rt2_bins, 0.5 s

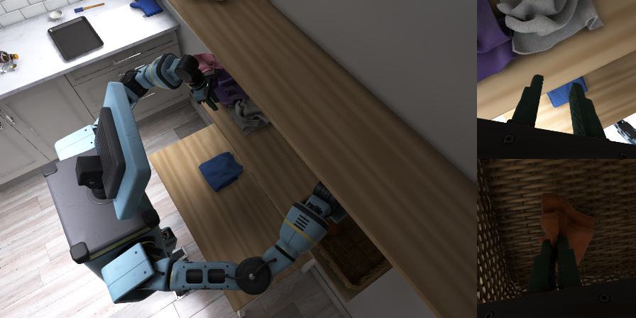R 599 -408 1224, 21 -11 -97, 8 -99 13, 5. L 506 198 1264, 33 -25 -91, -61 -79 -1, 31. Base. Camera 158 -553 2236, 26 43 -87, 85 -53 -1

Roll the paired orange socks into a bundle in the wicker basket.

0 133 144 118 147 125 82 247 128 128 128 128 128 128 183 128 128 128
